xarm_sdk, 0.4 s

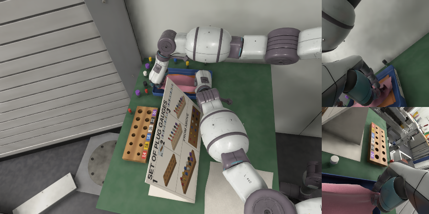R 928 -233 64, 13 -32 -94, 41 88 -25, 0, tips 22 51 151, 30 69 154, 6 65 153. L 731 -252 62, 30 -32 -90, -24 89 -40, 0, tips 22 -50 152, 30 -68 154, 6 -65 152. Base. Camera 596 404 945, 27 -47 -84, -94 -30 -14
right.set_servo_cartesian([927.8, -232.5, 64.2, -165.3, 13.9, 158.8])
right.set_gripper_position(0)
right.move_thumb(21.9, 51.1, 151.2)
right.move_index(29.7, 68.9, 154.1)
right.move_middle(5.7, 64.8, 152.7)
left.set_servo_cartesian([730.8, -252.0, 62.2, -156.0, 11.1, -160.2])
left.set_gripper_position(0)
left.move_thumb(22.0, -49.9, 151.6)
left.move_index(30.1, -68.3, 154.0)
left.move_middle(6.3, -64.8, 152.5)
base.move(0.0, 0.0, 0.0)

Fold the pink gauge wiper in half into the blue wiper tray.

right.set_servo_cartesian([927.1, -223.6, 61.2, -165.3, 14.0, 158.8])
right.move_thumb(23.1, 64.1, 146.2)
right.move_index(29.2, 58.0, 150.1)
right.move_middle(5.8, 63.6, 152.2)
left.set_servo_cartesian([729.4, -243.3, 59.1, -155.3, 11.0, -160.0])
left.move_thumb(23.1, -62.6, 147.1)
left.move_index(29.3, -58.3, 149.9)
left.move_middle(6.5, -63.1, 151.5)
base.move(0.0, -0.2, 0.0)
